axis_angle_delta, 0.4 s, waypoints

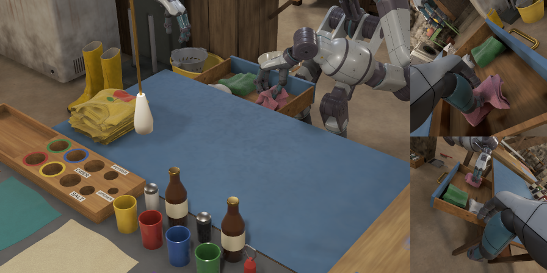R 676 -328 887, 0 0 -100, 19 98 0, 79, tips 21 8 153, 30 107 155, 6 107 155. L 662 113 760, 19 0 -98, -3 100 -1, 12, tips 21 -45 152, 30 -77 154, 6 -77 154. Base. Camera 2213 1158 1805, -63 -55 -55, -65 76 -3

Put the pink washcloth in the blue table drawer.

right position: 0.0 0.0 0.0; rotation: -0.21 0.25 0.94 0.4; gripper: 8.0; thumb: 0.0 0.0 0.0; index: 0.0 0.0 0.0; middle: 0.1 -0.1 0.0
left position: 1.0 -1.6 -1.0; rotation: -0.15 -0.40 -0.90 0.5; gripper: 0.0; thumb: 0.4 -2.2 -0.8; index: -0.1 1.7 -0.6; middle: 0.1 0.7 -0.3
base: 0.0 0.0 0.0
